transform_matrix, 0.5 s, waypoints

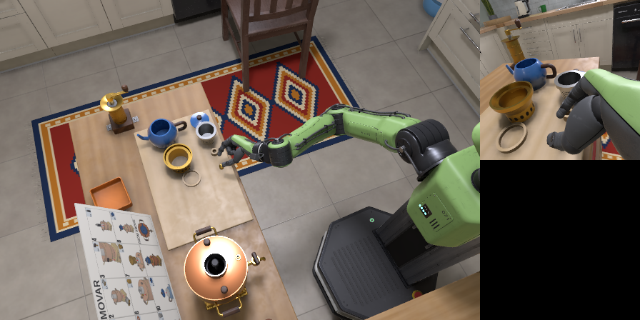R 524 -463 77, 71 -4 -70, -4 -100 3, 14, tips 15 26 124, 15 67 126, 6 43 73, -10 40 66. Camera 694 112 1249, -17 -42 -89, -92 39 -1
matrix: 0.701 -0.037 0.713 0.524 -0.008 -0.999 -0.045 -0.463 0.713 0.026 -0.700 0.077; gripper: 0.014; thumb: 0.015 0.026 0.124; index: 0.015 0.067 0.126; middle: 0.006 0.043 0.073; ring: -0.010 0.040 0.066

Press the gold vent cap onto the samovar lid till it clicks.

matrix: 0.701 -0.035 0.712 0.517 -0.008 -0.999 -0.041 -0.464 0.713 0.024 -0.701 0.059; gripper: 0.022; thumb: 0.015 0.021 0.124; index: 0.015 0.072 0.126; middle: 0.006 0.043 0.074; ring: -0.010 0.041 0.066
